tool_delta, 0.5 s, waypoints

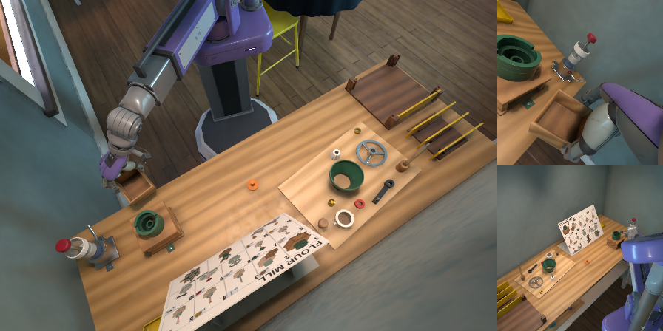R -442 721 298, -4 100 5, -75 1 -66, 79, tips 14 0 123, 24 94 122, 7 94 123, -8 29 64, -17 31 57. Base. Camera 843, -7 91 42, 100 8 0

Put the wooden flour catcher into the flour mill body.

R523503538500500500485t503547491i497470500m500478498r500500499l500500501
